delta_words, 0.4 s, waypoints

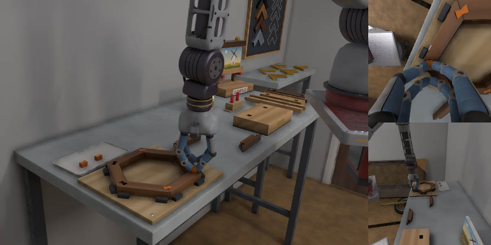R 48 379 743, 2 100 9, -99 0 13, 2, tips 18 -8 147, 18 11 147, -18 6 145, -18 -6 146. Base. Camera 1252, 2 35 94, 100 -5 0

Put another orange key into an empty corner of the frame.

R up 6 near 1 tipaway 0 close 2t500509497i500485494m500489495r500511495 B500500500
